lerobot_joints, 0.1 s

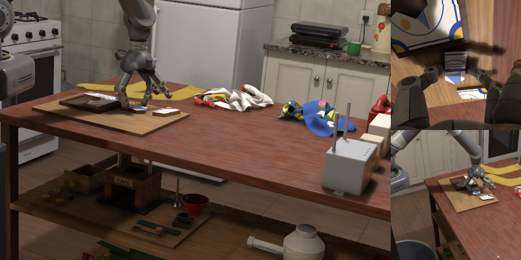R joints 27 42 0 101 -11 43 -6, 559 -256 42, 1 0 -100, 85 -53 1, 58, tips 0 -42 176, 30 125 157, 0 40 178, -30 125 157. Torso joints 822. Camera -1313 -793 560, 94 17 -30, 20 -98 8
{"j1.pos": 27.3, "j2.pos": 42.1, "j3.pos": 0.2, "j4.pos": 100.6, "j5.pos": -11.2, "j6.pos": 42.7, "j7.pos": -6.0, "grip.pos": 38, "thumb_x.pos": 0.0, "thumb_y.pos": -41.8, "thumb_z.pos": 175.6, "index_x.pos": 30.3, "index_y.pos": 124.7, "index_z.pos": 157.0, "middle_x.pos": 0.0, "middle_y.pos": 39.6, "middle_z.pos": 178.1, "ring_x.pos": -30.3, "ring_y.pos": 124.7, "ring_z.pos": 157.0, "t1.pos": 821.5}

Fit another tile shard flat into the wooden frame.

{"j1.pos": 27.3, "j2.pos": 42.6, "j3.pos": 0.2, "j4.pos": 100.7, "j5.pos": -11.0, "j6.pos": 42.0, "j7.pos": -5.8, "grip.pos": 38, "thumb_x.pos": 0.0, "thumb_y.pos": -41.9, "thumb_z.pos": 175.6, "index_x.pos": 30.3, "index_y.pos": 124.6, "index_z.pos": 157.1, "middle_x.pos": 0.0, "middle_y.pos": 39.7, "middle_z.pos": 178.0, "ring_x.pos": -30.3, "ring_y.pos": 124.6, "ring_z.pos": 157.1, "t1.pos": 821.6}
